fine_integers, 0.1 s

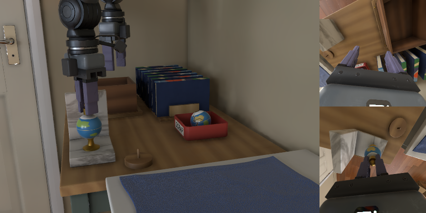R 272 54 121, 0 0 -100, 87 -49 0, 20. L 222 310 182, 0 0 -100, -4 100 0, 76. Base. Camera 650 -562 312, -31 91 -27, 95 31 -2
27245,5366,12057,27091,15849,-49,2041,22194,30950,18163,586,-31386,-1,7573,0,0,0

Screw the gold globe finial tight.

27240,5347,12060,30017,9203,-56,0,22174,30942,18159,591,-31390,-3,7573,-5,-11,1
